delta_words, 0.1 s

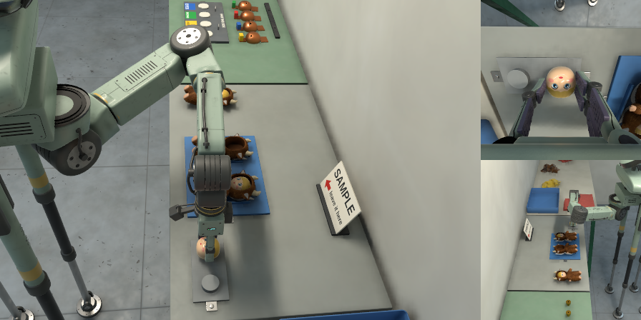R -1 855 559, 1 100 0, -12 0 99, 50. Base. Camera 899, 6 71 70, 100 -8 0

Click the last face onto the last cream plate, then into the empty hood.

R down 11 tipaway 0 close 10 B500500500
